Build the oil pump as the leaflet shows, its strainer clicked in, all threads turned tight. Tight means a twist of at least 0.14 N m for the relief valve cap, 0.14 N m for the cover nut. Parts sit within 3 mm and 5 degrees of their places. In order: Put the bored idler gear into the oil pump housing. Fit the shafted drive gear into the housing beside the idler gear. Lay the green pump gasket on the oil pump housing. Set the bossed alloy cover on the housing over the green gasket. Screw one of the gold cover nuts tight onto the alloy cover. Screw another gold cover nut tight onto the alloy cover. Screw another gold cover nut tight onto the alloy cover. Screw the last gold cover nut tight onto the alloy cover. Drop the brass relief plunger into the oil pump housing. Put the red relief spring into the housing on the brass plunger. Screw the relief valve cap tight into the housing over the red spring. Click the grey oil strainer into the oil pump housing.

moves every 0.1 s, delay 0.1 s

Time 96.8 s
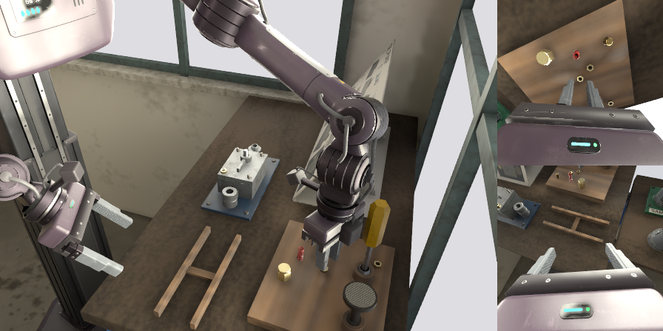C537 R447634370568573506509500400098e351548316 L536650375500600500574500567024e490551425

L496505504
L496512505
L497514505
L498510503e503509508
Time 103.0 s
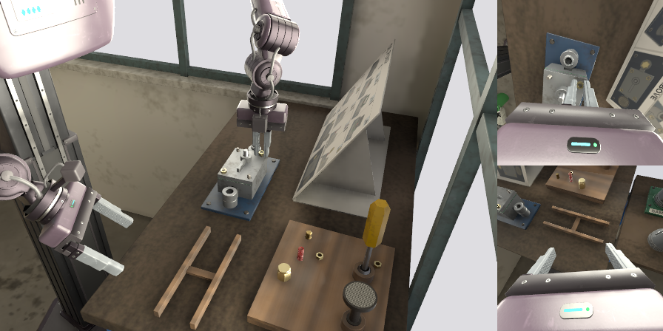C537 R447634370568573506509500400098e351548316 L508644454500600500595500470012e499541520

L497499501500557501500e503497497
L497499501500557500500
L497499501500557500500
L497499501500557500500
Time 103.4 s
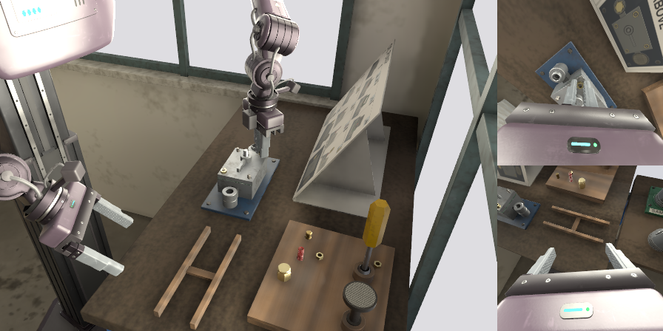C537 R447634370568573506509500400098e351548316 L508644454500600500529500404012e500540520

L497499502501556500500
L497499502501556500500e503497497
L497499502500557500500
L497499502501557501500
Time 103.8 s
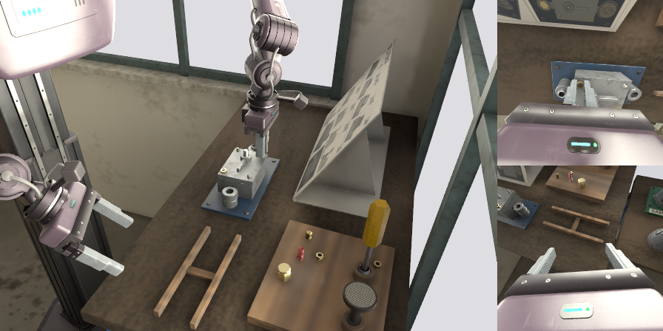C537 R447634370568573506509500400098e351548316 L508644454501600500455500411012e500539519

L497499502501557501500
L498499502500557500500
L498499502500556500500
L498499502501556500500e504495496
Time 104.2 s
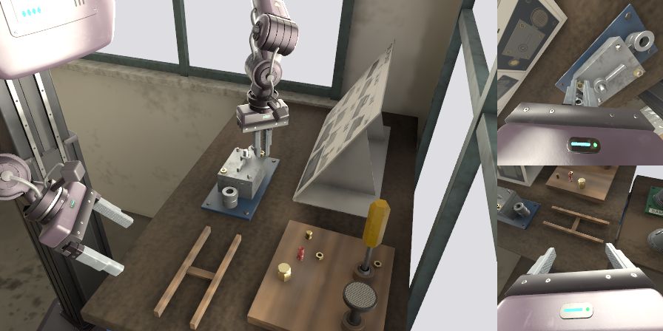C537 R447634370568573506509500400098e351548316 L508644454500600499401500489012e501538519

L498499502501557500500
L498499502501557500500
L499499502501552500500
L499499502501532500500
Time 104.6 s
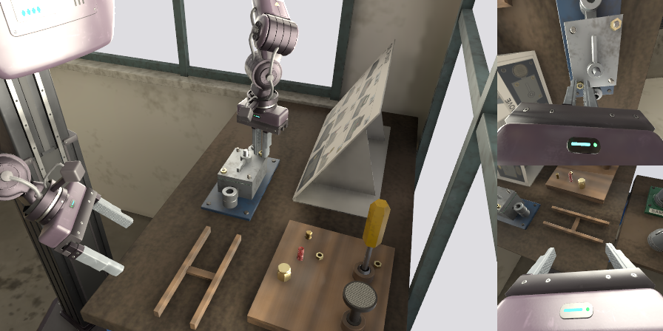C537 R447634370568573506509500400098e351548316 L508644454500600500427500568012e502537518

L499499502500511500500
hold
hold
L499499501500500500500
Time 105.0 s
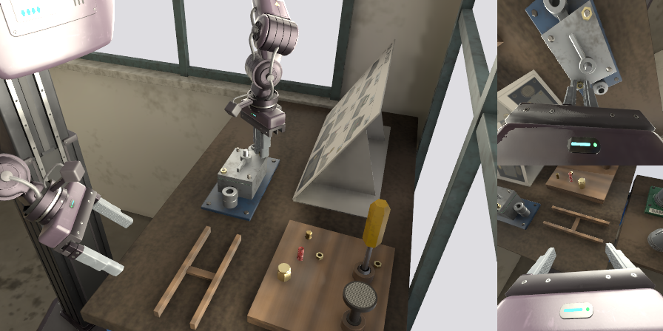C537 R447634370568573506509500400098e351548316 L508644454500600499441500581012e501537518

hold
hold
hold
L499499500500500500500
hold
hold
hold
L499499501500500500510
L499499501500500500508
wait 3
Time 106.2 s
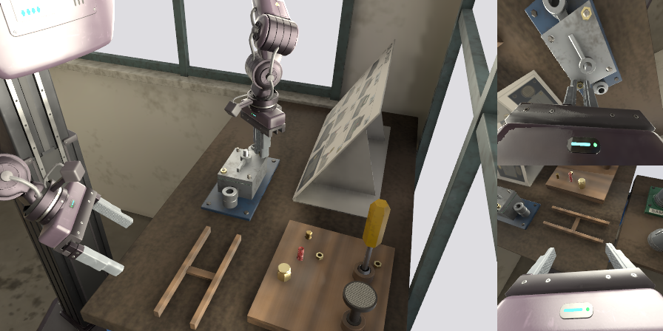C537 R447634370568573506509500400098e351548316 L508644454500600499442500581012e502537518

L499499500
hold
L499500500501485500500
L499500501501462500500
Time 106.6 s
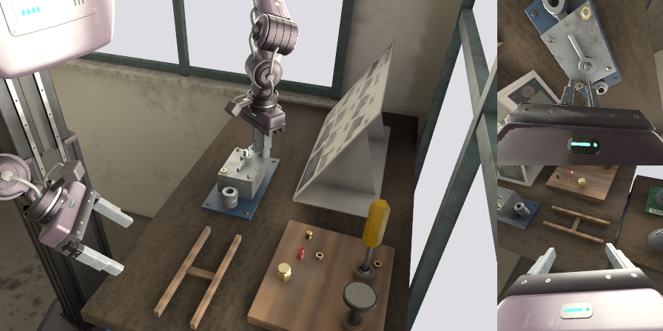C537 R447634370568573506509500400098e351548316 L508644454500600500439500579020e502537518

L499499501500449500500
L499499501500445500500
L499499500500444500500
L499499500500443499500
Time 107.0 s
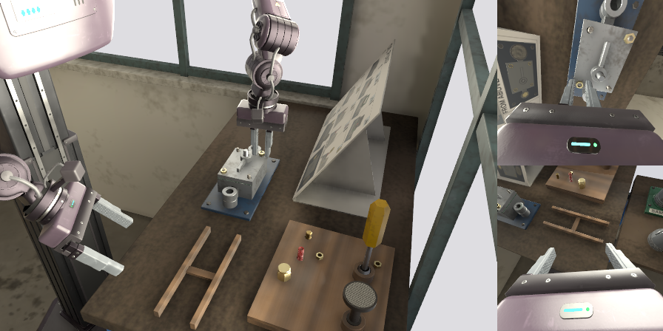C537 R447634370568573506509500400098e351548316 L508644454499600500401499514020e501538518

L499499500500443499500
L499500500500444500500e501501498
L499500500500443500500
L499499500500443500500
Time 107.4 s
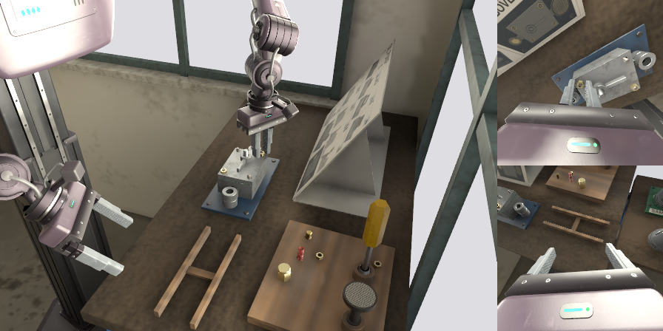C537 R447634370568573506509500400098e351548316 L508645454500600500426500433020e501539519

L499499501500444500500
L499499501500444500500
L499499500500443500500
L499499500501443499500e502500498
